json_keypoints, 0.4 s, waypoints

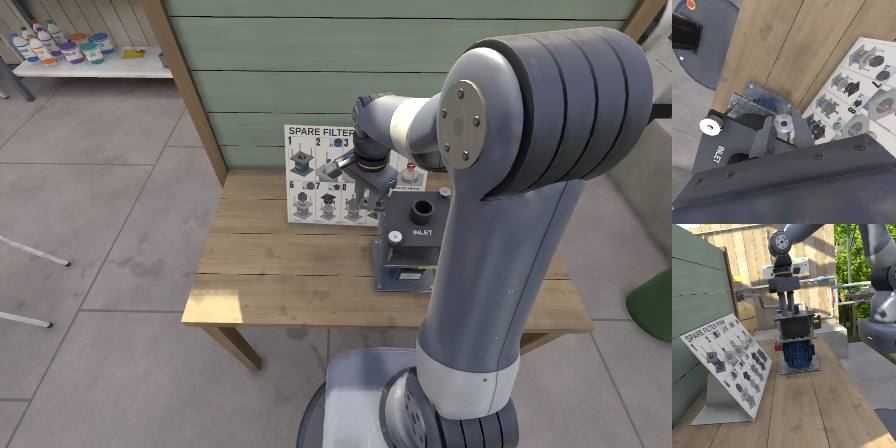R 469 107 263, 0 1 -100, 69 73 0, 25. Base. Camera 14 157 799, 59 2 -81, 4 -100 0
{"arm": {"points": [468.8, 106.1, 383.3, 453.2, 90.5, 263.3, 484.1, 123.2, 263.4]}, "base": [0.0, 0.0, 0.000]}

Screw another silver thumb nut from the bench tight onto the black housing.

{"arm": {"points": [510.3, 51.9, 428.0, 507.0, 42.5, 308.0, 511.9, 62.4, 308.1]}, "base": [-0.1, 0.0, 0.000]}
